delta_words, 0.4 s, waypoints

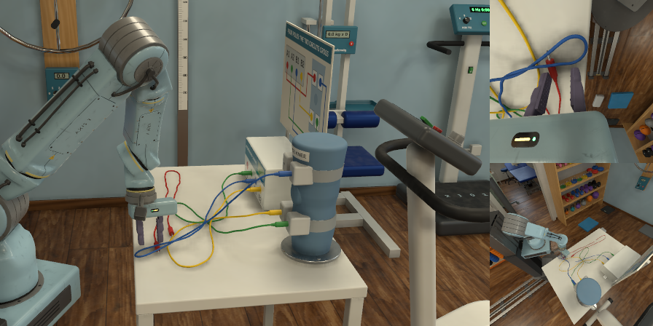R -206 648 1217, 6 98 -17, -93 0 -36, 32. Base. Camera 673, 1 35 94, 100 -4 0

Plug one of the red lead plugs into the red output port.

R left 1 up 1 tipaway 0
